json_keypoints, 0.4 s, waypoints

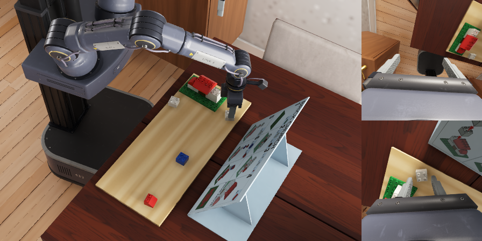R 617 -99 60, 0 0 -100, 33 -94 0, 48. L 478 204 246, 0 0 -100, 0 -100 0, 110. Base. Camera 797 -1137 1391, -20 56 -81, 93 36 3
{"right": {"points": [617.3, -98.7, 180.4, 605.5, -67.4, 60.3, 628.0, -131.1, 60.5]}, "left": {"points": [478.0, 204.0, 366.5, 477.8, 138.9, 246.5, 477.8, 268.9, 246.5]}, "base": [0.0, 0.0, 0.000]}

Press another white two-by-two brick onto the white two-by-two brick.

{"right": {"points": [617.4, -98.0, 173.4, 606.0, -66.6, 53.3, 628.4, -130.3, 53.5]}, "left": {"points": [477.7, 204.1, 366.5, 477.6, 139.1, 246.5, 477.6, 269.1, 246.5]}}
